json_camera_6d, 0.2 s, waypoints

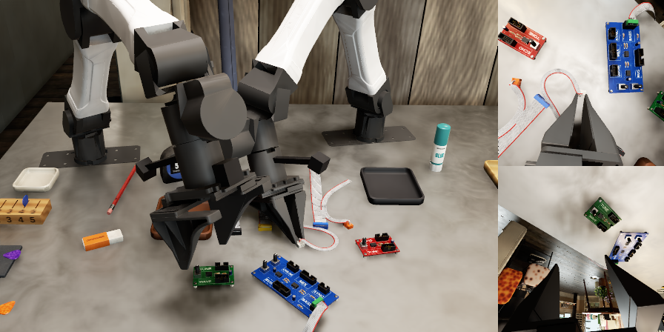R -62 109 701, 27 95 16, 59 -30 75, 75. L 77 112 851, 24 97 9, -87 26 -43, 11. Camera 550, 0 -86 -52
{"right": {"position": [-0.062, 0.109, 0.701], "rotation": [-0.760, 0.102, 0.642, 0.593, -0.296, 0.749], "gripper": 0.075}, "left": {"position": [0.077, 0.112, 0.851], "rotation": [0.437, -0.023, -0.899, -0.867, 0.256, -0.428], "gripper": 0.011}}

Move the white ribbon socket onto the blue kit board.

{"right": {"position": [-0.062, 0.109, 0.701], "rotation": [-0.760, 0.102, 0.642, 0.593, -0.297, 0.749], "gripper": 0.075}, "left": {"position": [0.079, 0.099, 0.848], "rotation": [0.475, -0.009, -0.880, -0.850, 0.254, -0.462], "gripper": 0.001}}
